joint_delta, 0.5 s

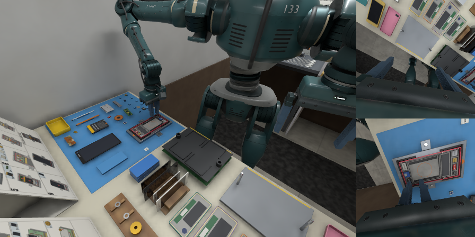R joints 66 93 -112 137 53 -60 -15, 211 -344 53, 0 0 -100, 94 -35 0, 19. L joints 86 45 -76 118 -87 101 -106, 386 158 272, 0 0 -100, 0 -100 0, 110. Torso joints 457. Base. Camera 763 -2 532, -73 -29 -62, -40 92 3

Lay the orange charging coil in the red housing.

R545566540317693537199533 L503500498500502499500500 T499 B500500500
